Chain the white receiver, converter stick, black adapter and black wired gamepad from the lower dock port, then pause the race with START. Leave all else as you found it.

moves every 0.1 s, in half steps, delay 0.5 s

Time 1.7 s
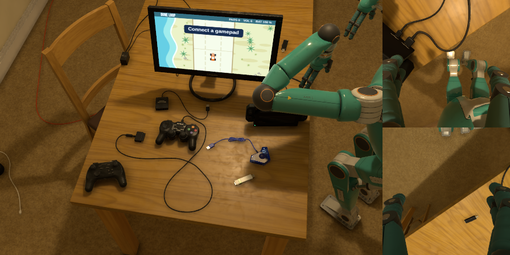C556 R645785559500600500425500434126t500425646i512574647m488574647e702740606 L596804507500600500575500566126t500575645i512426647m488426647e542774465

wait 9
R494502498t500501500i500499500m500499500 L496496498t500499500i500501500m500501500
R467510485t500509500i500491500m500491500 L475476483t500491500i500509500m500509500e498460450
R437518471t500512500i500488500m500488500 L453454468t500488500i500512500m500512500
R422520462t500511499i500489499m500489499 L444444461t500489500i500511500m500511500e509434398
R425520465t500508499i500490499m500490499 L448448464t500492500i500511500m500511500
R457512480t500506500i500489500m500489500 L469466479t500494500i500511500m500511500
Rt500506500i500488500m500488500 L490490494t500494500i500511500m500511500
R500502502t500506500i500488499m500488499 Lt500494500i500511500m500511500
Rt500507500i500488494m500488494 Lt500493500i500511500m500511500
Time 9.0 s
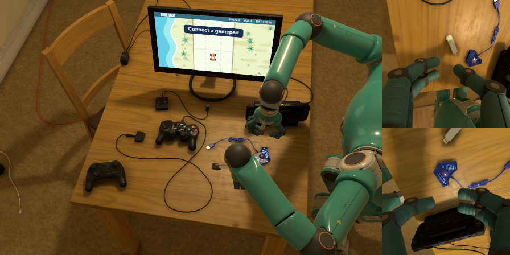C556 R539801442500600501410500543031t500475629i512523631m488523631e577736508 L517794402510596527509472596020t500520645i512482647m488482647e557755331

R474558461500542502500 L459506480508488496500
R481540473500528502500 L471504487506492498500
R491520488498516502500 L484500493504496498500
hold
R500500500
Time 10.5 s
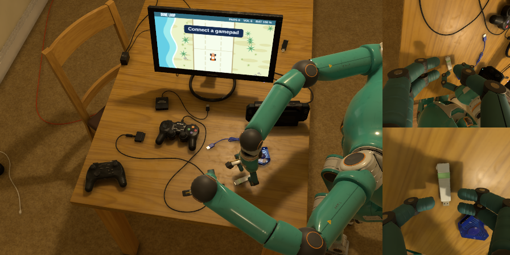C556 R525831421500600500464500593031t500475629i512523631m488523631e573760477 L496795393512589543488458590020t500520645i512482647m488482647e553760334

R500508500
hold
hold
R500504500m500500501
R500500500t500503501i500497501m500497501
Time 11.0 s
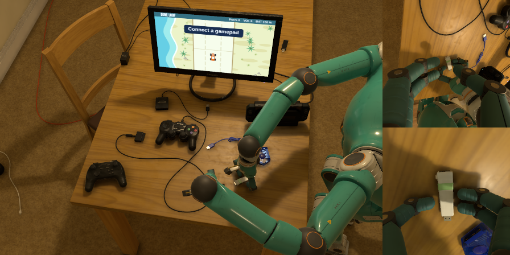C556 R524839420500600500463500593031t500475629i512523630m488523630e574766474 L496795393512589543488458590020t500520645i512482647m488482647e553760334

Rt500504501i500496501m500496501
Rt500504500i500496500m500495500
Rt500504500i500495500m500495500
Ri500495500m500495500
Rt500503500i500495500m500495500
Rt500503500i500495500m500495500
Rt500498500i500500501m500498500
Rt500500499i500499499
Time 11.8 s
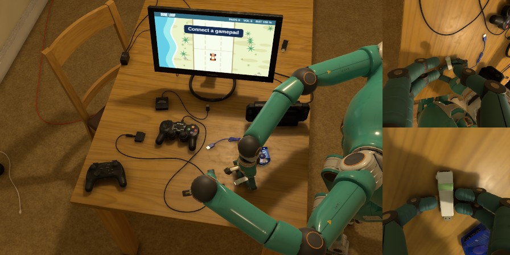C556 R524838420500600500463500593023t500479630i512520630m488519630e574766474 L496795393512589543488458590020t500520645i512482647m488482647e553760334

Rt500502498i500499499m500499499
hold
Rt500504499i500498499m500498499
hold
Ri500497499
Rm500497499
hold
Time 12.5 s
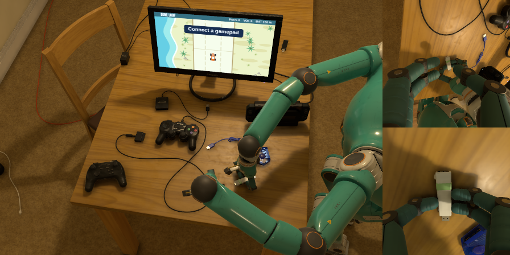C556 R524839420500600500463500593017t500481629i512515630m488514630e574766474 L496795393512589543488458590020t500520645i512482647m488482647e553760334

R500496500
R500490500e502484494
R500486500e502482494
R500484500e500490500
R500478500
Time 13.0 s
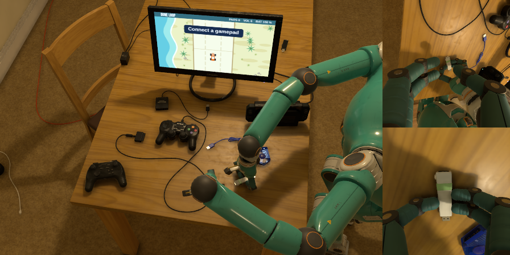C556 R524839420500600500463500593015t500482629i512515630m488514630e574766474 L496795393512589543488458590020t500520645i512482647m488482647e553760334

R500474500
R500482500
hold
hold
hold
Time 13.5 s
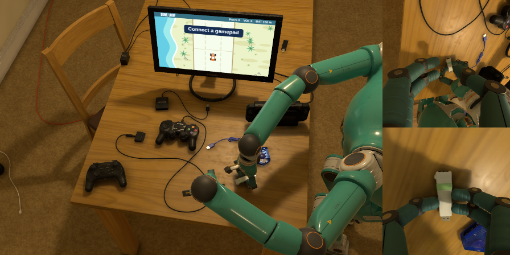C556 R524836420500600500463500593015t500482629i512514630m488514630e574764474 L496795393512589543488458590020t500520645i512482647m488482647e553760334

R496492506498504500500 L499502512510504500500
R491482514496510500500 L499506524520510499500
R487472519494516500500 L499508532528514497500
R485468521492520500500 L498508538534516496500e494514504
R485466523490520502500 L498508542538516496500
R485466523490520502500 L498508544540516498500
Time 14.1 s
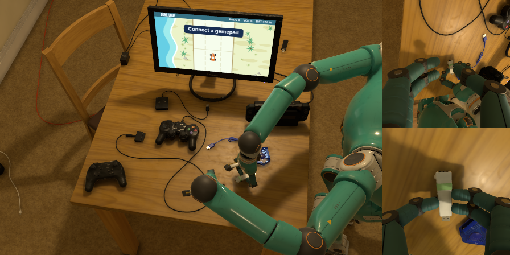C556 R524832420500600500463500593015t500482629i512514630m488514630e574762474 L496795393512589544489457590020t500520645i512482647m488482647e553761334

R485466523492522500500 L498512544538516498500
R485468523492522500500 L498512542538516496500
R485468523490520500500 L498510544538518496500
R485466523490520500500 L498510546538518498500
R485466525492522500500 L498510546538516498500
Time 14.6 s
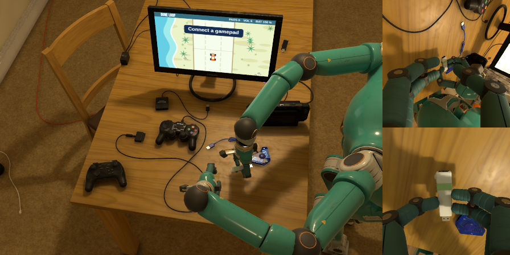C556 R520824426499600492479507598015t500482629i512514630m488514630e572757482 L496797403522571566499432573020t500520645i512482647m488482647e551764335

R485466523492522500500 L500510544536516496500
R485468523490520500500 L506512550530514495500
R485468523490520500500e505478526 L512514555524512497500
R489474520494516500500 L516512545514506499500
R493480512496510500500 L515508531
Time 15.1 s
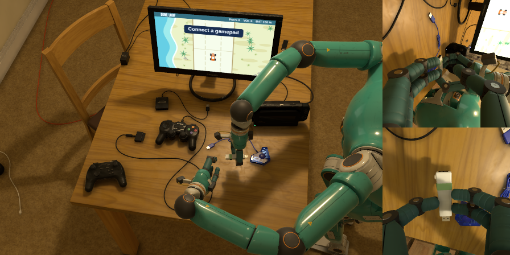C556 R516815432496599484499516599015t500482629i512514630m488514630e572752492 L495799416536543583507410544020t500520645i512482647m488482647e544777340

R496492506498506500500 L509504514
R498498502 L502502504
hold
hold
L509500512500500502500
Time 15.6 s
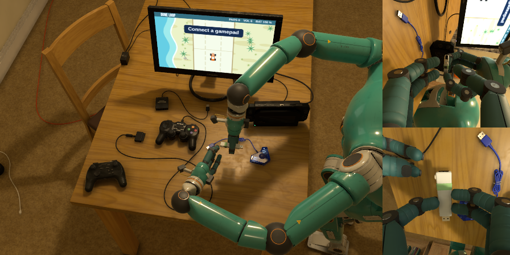C556 R512807438493597478516523596015t500482629i512514630m488514630e573746499 L498801429546523586508403522020t500520645i512482647m488482647e539789348

L517500523
L519500525
L517500525
L515502519
L513502513
L508502506500498500500
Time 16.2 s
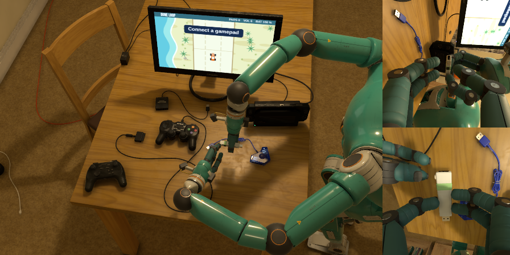C556 R512806438493597478518523596015t500482629i512514630m488514630e573746499 L499801431545524586508403522020t500520645i512482647m488482647e540790348

hold
hold
Lt500496500i500504500m500504500
Lt500495500i500505500m500505500
Lt500495500i500505500m500505500
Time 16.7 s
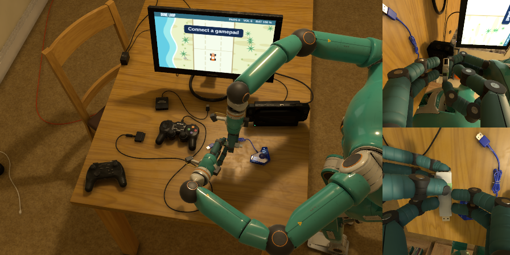C556 R512806438493597478518523596015t500482629i512514630m488514630e573746499 L504802437545524586509403523020t500520645i512482647m488482647e540791347

Lt500495500i500505500m500505500
Lt500495500i500505500m500505500
Lt500495500i500505500m500505500
Lt500499499i500501499m500501499
Lt500488494i500510495m500510495
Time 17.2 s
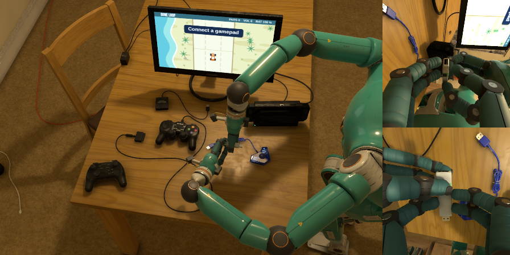C556 R512806438493597478518523596015t500482629i512514630m488514630e573746499 L504802437544524586508403523013t500516645i512486647m488486647e541790346

Lt500477487i500518491m500519491
Lt500470481i500524487m500524487
Li500523488
hold
Lt500472483
